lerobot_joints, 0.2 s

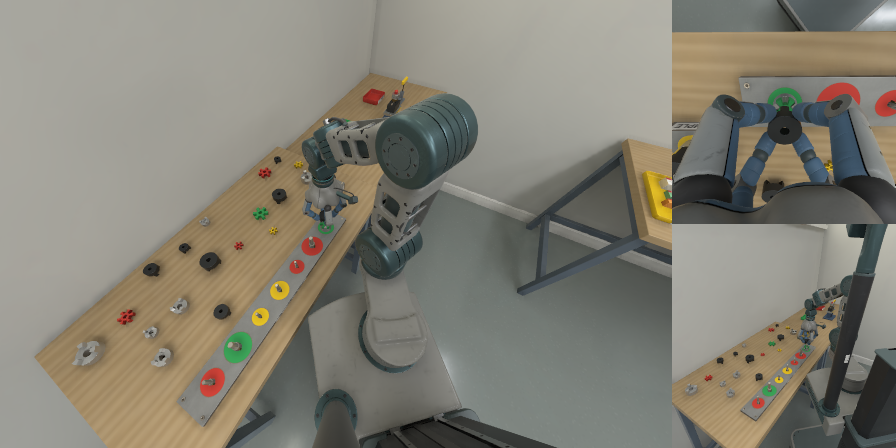R joints 7 -33 -6 137 0 50 -66, 448 89 85, 0 0 -100, -3 100 0, 33, tips 0 -25 156, 27 0 157, 0 27 156, -25 0 157. Torso joints 578. Base. Head -12 56. Camera 9 148 688, 54 -12 -83, -21 -98 0
{"j1.pos": 6.9, "j2.pos": -32.9, "j3.pos": -6.3, "j4.pos": 136.6, "j5.pos": 0.0, "j6.pos": 49.8, "j7.pos": -65.9, "grip.pos": 21, "thumb_x.pos": 0.0, "thumb_y.pos": -25.4, "thumb_z.pos": 156.4, "index_x.pos": 26.7, "index_y.pos": 0.0, "index_z.pos": 156.6, "middle_x.pos": 0.0, "middle_y.pos": 26.7, "middle_z.pos": 156.3, "ring_x.pos": -25.4, "ring_y.pos": 0.0, "ring_z.pos": 156.5, "t1.pos": 577.9, "forward.pos": 0.0, "left.pos": 0.0, "turn_left.pos": 0.0, "pan.pos": -12.3, "tilt.pos": 56.1}

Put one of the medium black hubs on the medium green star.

{"j1.pos": 6.7, "j2.pos": -32.8, "j3.pos": -4.9, "j4.pos": 137.3, "j5.pos": 0.1, "j6.pos": 47.7, "j7.pos": -65.8, "grip.pos": 11, "thumb_x.pos": 0.0, "thumb_y.pos": -13.8, "thumb_z.pos": 151.5, "index_x.pos": 8.8, "index_y.pos": 0.0, "index_z.pos": 148.8, "middle_x.pos": 0.0, "middle_y.pos": 9.1, "middle_z.pos": 148.4, "ring_x.pos": -7.8, "ring_y.pos": 0.0, "ring_z.pos": 148.7, "t1.pos": 577.9, "forward.pos": 0.0, "left.pos": 0.0, "turn_left.pos": 0.0, "pan.pos": -12.1, "tilt.pos": 55.9}
